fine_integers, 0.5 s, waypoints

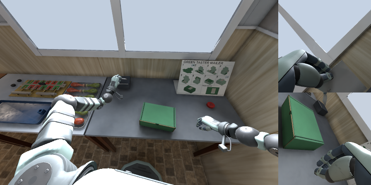R 410 -277 152, 10 8 -99, 77 63 13, 3, tips 12 32 105, 18 47 106, 3 47 105, -11 47 102. L 685 288 174, 90 -7 -44, -44 2 -90, 0, tips 13 -37 103, 17 -46 105, 4 -46 105, -10 -41 102. Base. Camera 131 16 696, 64 14 -76, 21 -98 0
40997,-27711,15165,13243,27806,1781,272,1248,3152,10458,1760,4698,10579,314,4670,10500,-1068,4749,10187,68548,28847,17434,-14938,15934,-10060,0,1309,-3740,10345,1749,-4606,10494,353,-4561,10512,-1016,-4134,10174,0,0,0

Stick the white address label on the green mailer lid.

41078,-27500,15187,13242,27807,1746,248,1308,3176,10474,1757,4692,10578,315,4676,10545,-1069,4803,10188,68620,29075,17315,-14942,15929,-10065,0,1326,-4738,9947,1712,-3960,10275,388,-4200,10358,-1012,-4207,10170,-565,-1043,256
